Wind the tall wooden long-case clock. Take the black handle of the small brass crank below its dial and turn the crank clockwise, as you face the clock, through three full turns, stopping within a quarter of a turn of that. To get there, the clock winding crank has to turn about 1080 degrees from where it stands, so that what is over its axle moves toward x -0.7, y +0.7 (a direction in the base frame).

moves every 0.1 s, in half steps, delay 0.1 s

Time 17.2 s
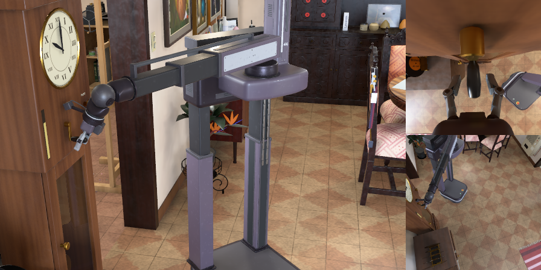C522 R402668652453588511522500598059e443625664

R573500484
R581500483
R579500483
R565500486
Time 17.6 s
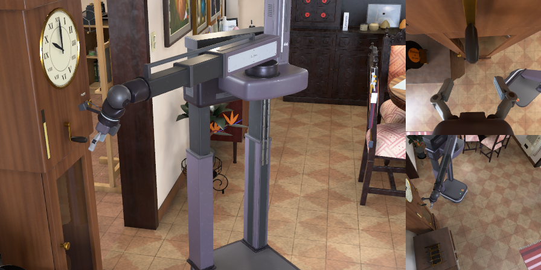C522 R418668648453588511522500598070e458625662

R547500491
R526500496
R512500497
R504500498
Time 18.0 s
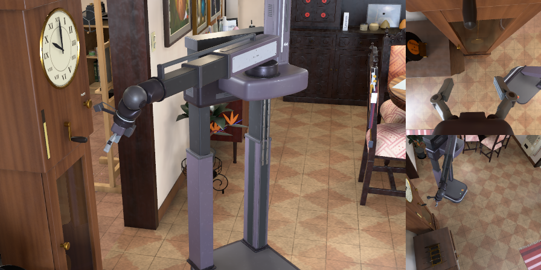C522 R426668646453588511522500598070e464625661

R502500498
hold
hold
hold
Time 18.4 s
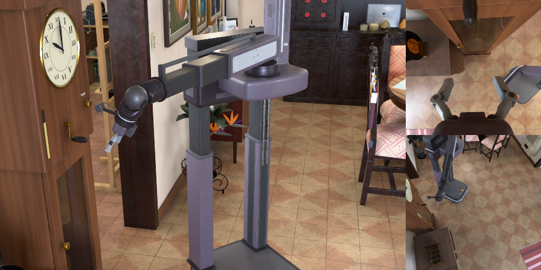C522 R427668646453588511522500598070e464625661

hold
hold
hold
hold
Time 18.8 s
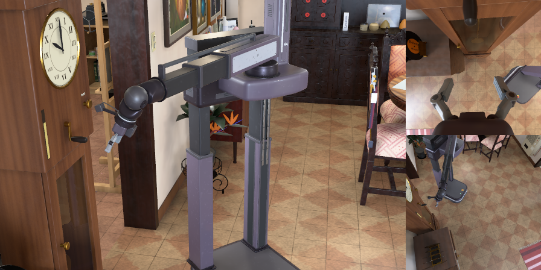C522 R427668646453588511522500598070e464625661

hold
hold
hold
hold
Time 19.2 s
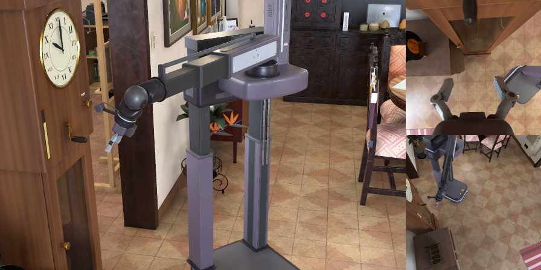C522 R427668646453588511522500598070e464625661

done
